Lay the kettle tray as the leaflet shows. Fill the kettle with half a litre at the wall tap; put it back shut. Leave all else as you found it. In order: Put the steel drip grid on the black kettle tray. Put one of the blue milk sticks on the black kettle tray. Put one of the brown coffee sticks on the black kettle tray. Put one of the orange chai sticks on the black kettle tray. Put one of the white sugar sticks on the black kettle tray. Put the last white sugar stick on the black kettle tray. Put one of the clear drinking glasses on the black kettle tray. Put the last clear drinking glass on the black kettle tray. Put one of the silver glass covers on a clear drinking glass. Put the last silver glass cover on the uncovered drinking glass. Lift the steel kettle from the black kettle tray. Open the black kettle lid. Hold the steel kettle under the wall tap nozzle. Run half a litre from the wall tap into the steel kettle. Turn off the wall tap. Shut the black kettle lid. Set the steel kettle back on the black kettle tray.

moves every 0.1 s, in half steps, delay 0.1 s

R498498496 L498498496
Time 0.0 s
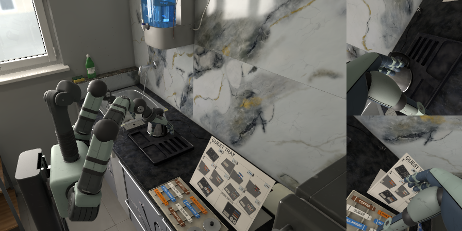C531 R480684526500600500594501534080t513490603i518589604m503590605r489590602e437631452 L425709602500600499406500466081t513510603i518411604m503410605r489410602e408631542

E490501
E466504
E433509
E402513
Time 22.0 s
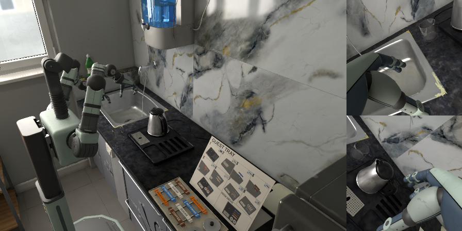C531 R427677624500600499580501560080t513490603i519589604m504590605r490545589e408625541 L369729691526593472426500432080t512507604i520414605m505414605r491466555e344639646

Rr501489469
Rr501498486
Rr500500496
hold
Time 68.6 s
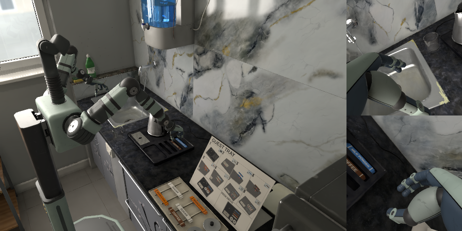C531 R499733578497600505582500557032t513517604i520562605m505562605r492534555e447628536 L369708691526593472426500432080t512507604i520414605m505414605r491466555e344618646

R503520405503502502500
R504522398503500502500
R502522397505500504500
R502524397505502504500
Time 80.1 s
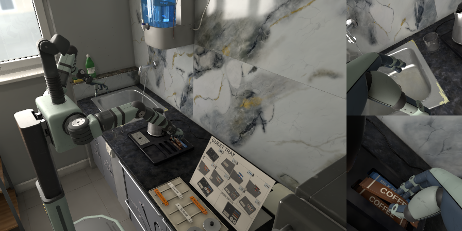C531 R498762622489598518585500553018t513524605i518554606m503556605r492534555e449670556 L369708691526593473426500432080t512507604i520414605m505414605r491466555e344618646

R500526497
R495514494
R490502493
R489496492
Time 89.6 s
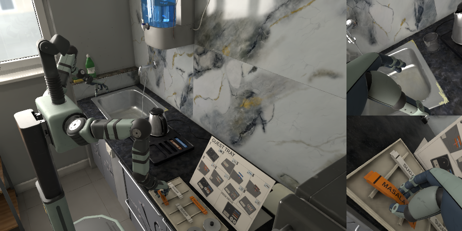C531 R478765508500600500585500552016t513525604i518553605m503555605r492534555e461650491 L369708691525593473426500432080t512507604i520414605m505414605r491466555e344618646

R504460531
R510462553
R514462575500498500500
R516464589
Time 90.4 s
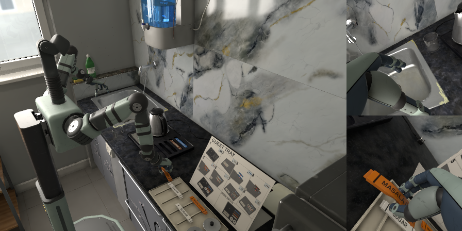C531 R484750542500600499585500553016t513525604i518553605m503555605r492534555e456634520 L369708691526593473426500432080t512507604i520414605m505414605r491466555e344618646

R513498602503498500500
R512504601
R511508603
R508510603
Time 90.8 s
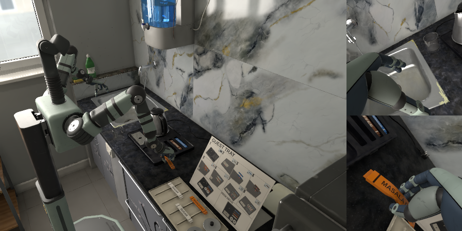C531 R486751562500600500584500554016t513525604i517553605m503555605r492534555e452636536 L369708691526593473426500432080t512507604i520414605m505414605r491466555e344618646

R506512602
R505514601
R505514601
R505514601
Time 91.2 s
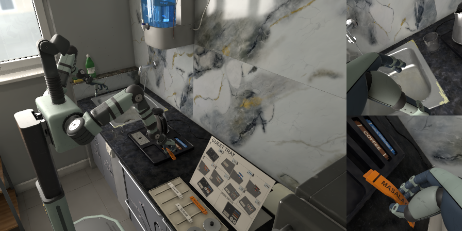C531 R488754588500600500585500553016t513525604i518553605m503555605r492534555e448643549 L369708691526593473426500432080t512507604i520414605m505414605r491466555e344618646

R503514600
R501516598
R500514590501498498500
R499510574
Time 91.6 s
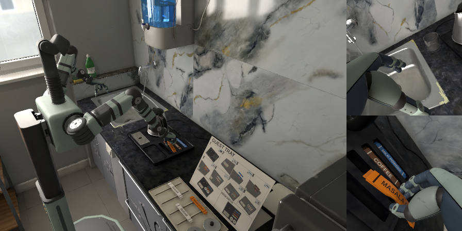C531 R488758607499600500584500554016t513525604i518553605m503555605r492534555e444654560 L369708691526593473426500432080t512507604i520414605m505414605r491466555e344618646

R500508547
R498508523
R500506507
hold
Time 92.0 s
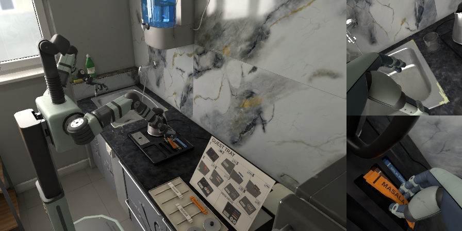C531 R488760617500600500584500554016t513525604i518553605m503555605r492534555e441659563 L369708691526593472426500432080t512507604i520414605m505414605r491466555e344618646

hold
hold
hold
hold
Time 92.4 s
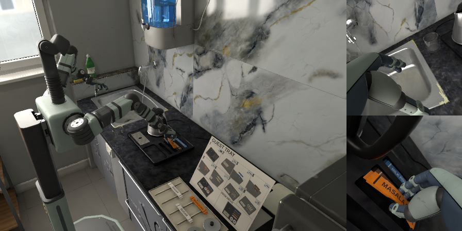C531 R488760617500600500584500554016t513525604i518553605m503555605r492534555e441660563 L369708691526593472426500432080t512507604i520414605m505414605r491466555e344618646

R499496494
R500496493
R501498496
hold
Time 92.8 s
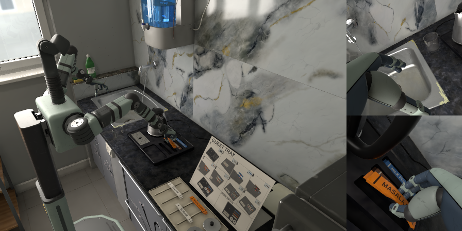C531 R488760617500600500584500554016t513525604i518553605m503555605r492534555e442659563 L369708691526593472426500432080t512507604i520414605m505414605r491466555e344618646

hold
hold
hold
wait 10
R502514497500498500500
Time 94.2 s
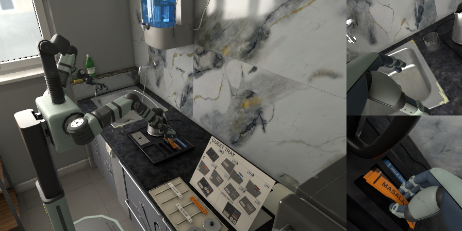C531 R488760617500600500584500554016t513525604i518553605m503555605r492534555e442659563 L369708691526593472426500432080t512507604i520414605m505414605r491466555e344618646

R504528498499494502500
R502530497
R501524496
R495514494
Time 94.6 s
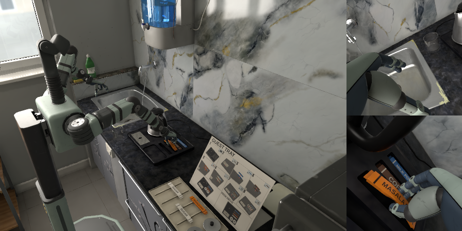C531 R489767617499600500583501556016t513525604i518553605m503555605r492534555e442665563 L369708691526593472426500432080t512507604i520414605m505414605r491466555e344618646

R490502493
R489498492
R489498492
hold
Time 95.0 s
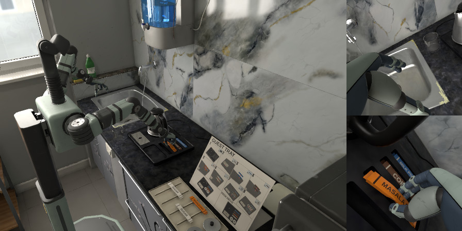C531 R487767616499600500583501556016t513525604i518553605m503555605r492534555e442664563 L369708691526593472426500432080t512507604i520414605m505414605r491466555e344618646

R500498497
R506500499
R506500499
R503498500
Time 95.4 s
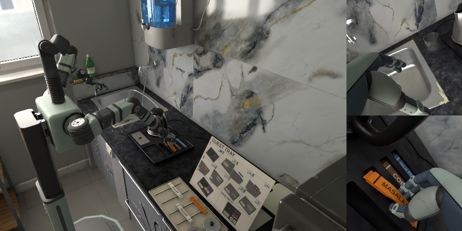C531 R488767616499600500583501556016t513525604i518553605m503555605r492534555e442665563 L369708691526593472426500432080t512507604i520414605m505414605r491466555e344618646

hold
hold
hold
R501498498501504498500
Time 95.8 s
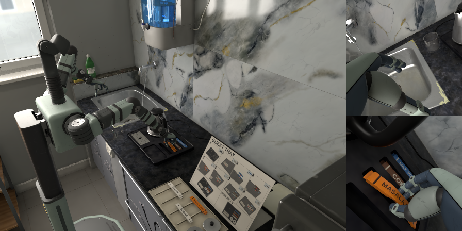C531 R488767616499600500583501556016t513525604i518553605m503555605r492534555e442665563 L369708691526593472426500432080t512507604i520414605m505414605r491466555e344618646

R503498500501508498500
R501500498500508500500
R501500498
R501498498500502500500
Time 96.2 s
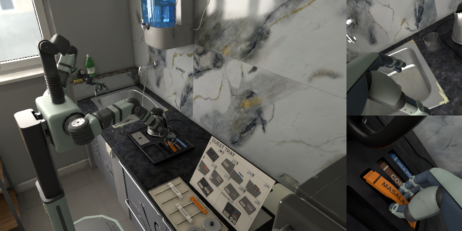C531 R488767617500600500585500552016t513525604i518553605m503555605r492534555e442666563 L369708691526593472426500432080t512507604i520414605m505414605r491466555e344618646

R501498496
R496498495500498500500
R495498494500494500500
hold
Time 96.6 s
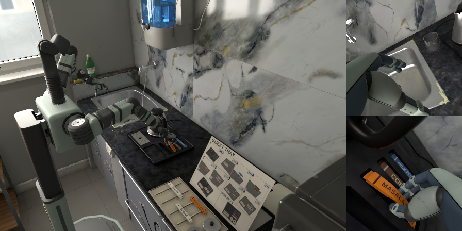C531 R488767616500600500584500554016t513525604i518553605m503555605r492534555e442665563 L369708691526593472426500432080t512507604i520414605m505414605r491466555e344618646

hold
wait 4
Rt499497500i502503500m502501500
R500494497t499494500i502507500m502505500
R500474497t499492500i502508500m502507500
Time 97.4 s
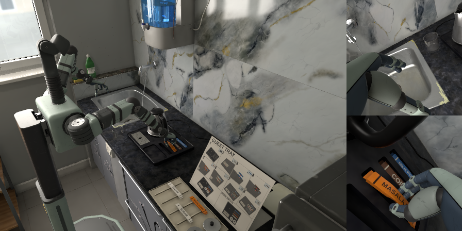C531 R488767616500600500584500554021t513523604i519556605m505556605r492534555e442665563 L369708691526593472426500432080t512507604i520414605m505414605r491466555e344618646

R500452493
R502440474t500497500
R505434454
R510438433
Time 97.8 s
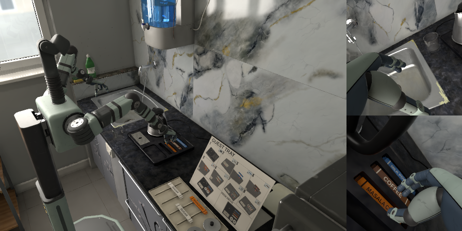C531 R488757613500600500584500554032t512517604i520561605m505562605r492534555e443652560 L369708691526593472426500432080t512507604i520414605m505414605r491466555e344618646

R515448416
R518456406
R517462403
R520468400
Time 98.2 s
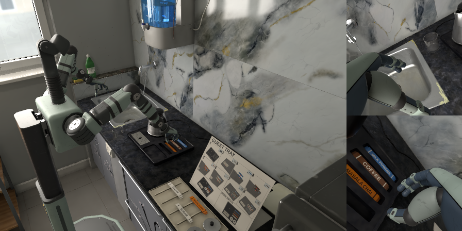C531 R492746595500600500584500554032t512517604i520561605m505562605r492534555e447638548 L369708691526593472426500432080t512507604i520414605m505414605r491466555e344618646

R521474401
R523480400
R524484398
R527490398
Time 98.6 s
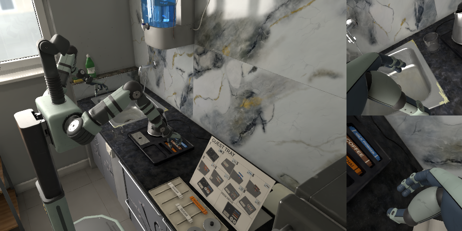C531 R498740571500600500584500554032t512517604i520561605m505562605r492534555e451631533 L369708691526593472426500432080t512507604i520414605m505414605r491466555e344618646

R528494399
R531498398
R533502400
R535506399
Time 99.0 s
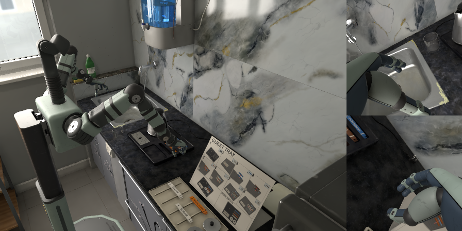C531 R505740549500600500584500554032t512517604i520561605m505562605r492534555e455630518 L369708691526593472426500432080t512507604i520414605m505414605r491466555e344618646

R536512402
R538518406499502502500
R539524407
R541528408
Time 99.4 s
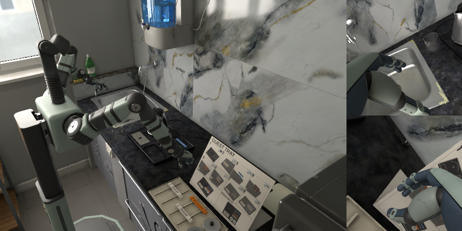C531 R513743531499600500584501554032t512517604i520561605m505562605r492534555e458636506 L369708691526593473426500432080t512507604i520414605m505414605r491466555e344618646

R541532411
R545536414
R545538416
R544538421501502498500
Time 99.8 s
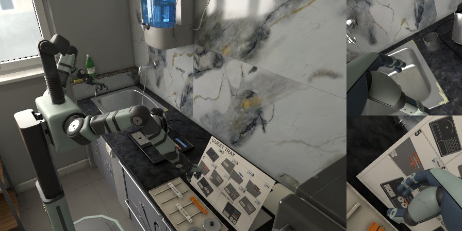C531 R523750512499600500584501554032t512517604i520561605m505562605r492534555e462649495 L369708691526593473426500432080t512507604i520414605m505414605r491466555e344618646

R542536424
R533524435
R523512452498502499500
R511502476
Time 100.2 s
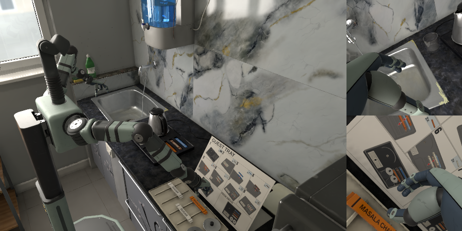C531 R531757497499600500585500553032t512517604i520561605m505562605r492534555e462662488 L369708691525593473426500432080t512507604i520414605m505414605r491466555e344618646

hold
hold
hold
hold
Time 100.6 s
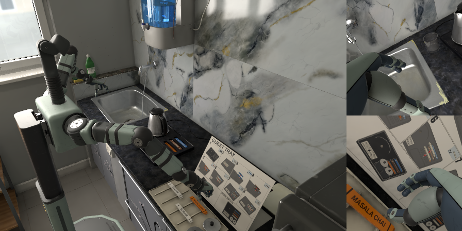C531 R532758495500600500585501553032t512517604i520561605m505562605r492534555e462663488 L369708691525593473426500432080t512507604i520414605m505414605r491466555e344618646

hold
R497498500
R496498502
hold
hold
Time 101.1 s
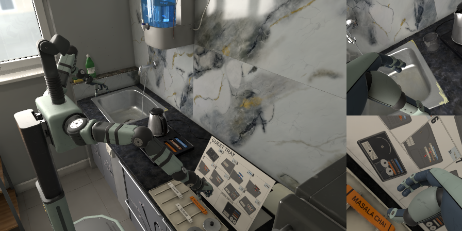C531 R532758495500600500585501553032t512517604i520561605m505562605r492534555e462663488 L369708691525593473426500432080t512507604i520414605m505414605r491466555e344618646

hold
R484512498
R472526497
R466540495
R469546494501500498500
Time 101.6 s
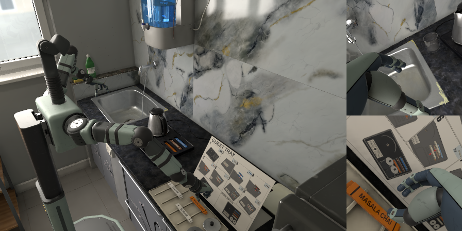C531 R529762495500600500585500553032t512517604i520562605m505562605r492534555e462664488 L369708691525593473426500432080t512507604i520414605m505414605r491466555e344618646

R478544496
R491532498
R496518499
hold
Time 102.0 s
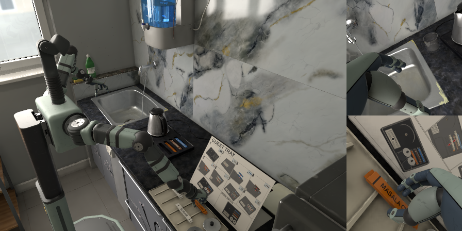C531 R525771494500600500585500553032t512517604i520561605m505562605r492534555e462670487 L369708691525593473426500432080t512507604i520414605m505414605r491466555e344618646

hold
hold
Rt501508500i498492500m498493500
hold
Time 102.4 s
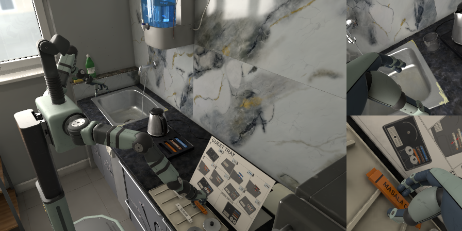C531 R525771494500600500585500553025t513520604i519558606m504559606r492534555e462670487 L369708691525593473426500432080t512507604i520414605m505414605r491466555e344618646

hold
hold
Rm500499500
hold
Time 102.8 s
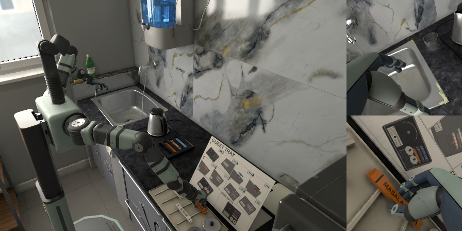C531 R525771494500600500585500553018t513524605i518554605m504555606r492534555e462670487 L369708691525593473426500432080t512507604i520414605m505414605r491466555e344618646

hold
hold
hold
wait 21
R497472500
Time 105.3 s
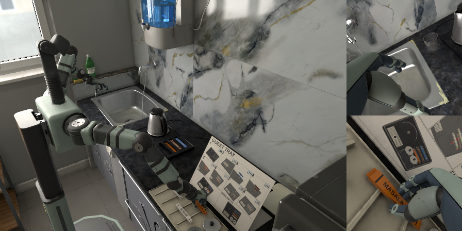C531 R525771494500600500585500553018t513524605i518554605m504555606r492534555e462670487 L369708691525593473426500432080t512507604i520414605m505414605r491466555e344618646

R497450500
R495450504
R492460511
R480474533
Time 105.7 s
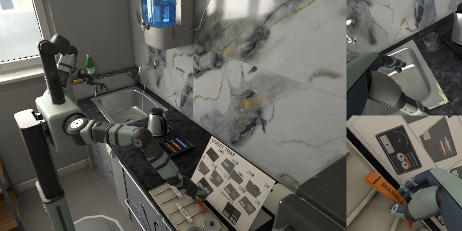C531 R525762495500600500585500553018t513524605i518554605m504555606r492534555e462660488 L369708691526593473426500432080t512507604i520414605m505414605r491466555e344618646

R468484556e502462521
R459488579e501456536
R455486594
R456486599
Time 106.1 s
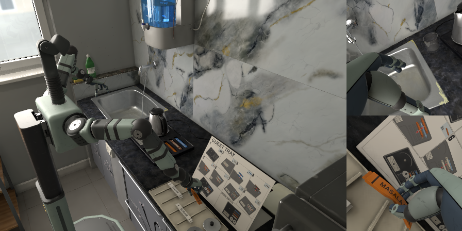C531 R518759508500600500585500553018t513524605i518554605m504555606r492534555e462651495 L369708691525593473426500432080t512507604i520414605m505414605r491466555e344618646

R458486603
R465488601
R467488605502498501500
R469490604
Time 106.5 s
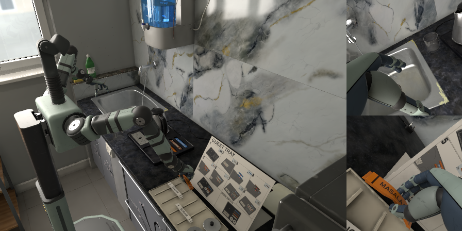C531 R509756531500600500585500553018t513524605i518554605m504555606r492534555e462645508 L369708691525593473426500432080t512507604i520414605m505414605r491466555e344618646

R471490606
R475492604
R477494608
R480496607
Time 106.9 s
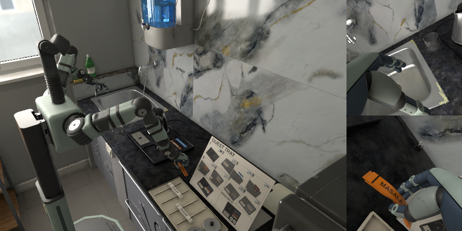C531 R504755554500600500585500553018t513524605i518554605m504555606r492534555e460643524 L369708691525593473426500432080t512507604i520414605m505414605r491466555e344618646

R478498606
R479498604501498498500
R479500604
R478504606
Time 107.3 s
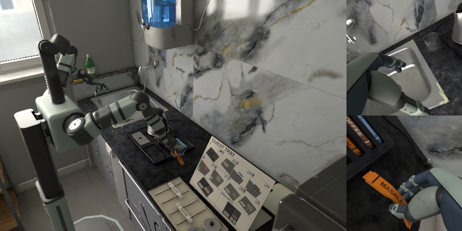C531 R499755578500600500584500554018t513524605i518554605m504555606r492534555e455646539 L369708691526593473426500432080t512507604i520414605m505414605r491466555e344618646

R477506605
R475508604
R472510601
R469512589
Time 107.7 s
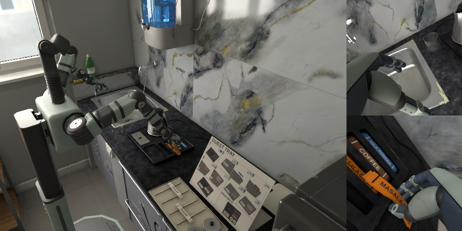C531 R493757604500600500584500554018t513524605i518554605m504555606r492534555e449653553 L369708691526593472426500432080t512507604i520414605m505414605r491466555e344618646

R469512574
R478510549
R488510523
R495506506
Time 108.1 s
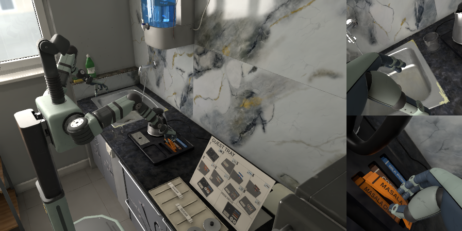C531 R488760617500600500584500554018t513524605i518554605m504555606r492534555e444659560 L369708691526593472426500432080t512507604i520414605m505414605r491466555e344618646

hold
hold
hold
hold
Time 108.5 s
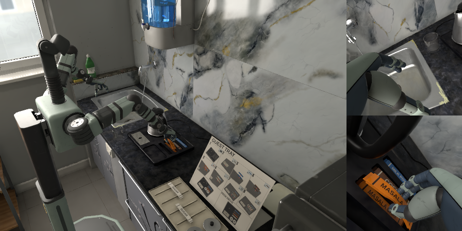C531 R488760617500600500584500554018t513524605i518554605m504555606r492534555e444660561 L369708691526593473426500432080t512507604i520414605m505414605r491466555e344618646

hold
R501498496
R502498494
hold
